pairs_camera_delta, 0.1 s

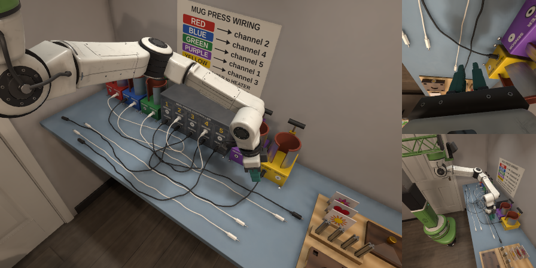R 187 139 769, 28 74 62, 17 -67 72, 20. Base. Camera 736, 8 -72 -69

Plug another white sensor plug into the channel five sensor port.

position x=+39 y=+34 z=-23 rotation rx=-0.7 ry=+9.3 rz=+9.8 | base forward=+0 left=+0 turn_left=+0.0
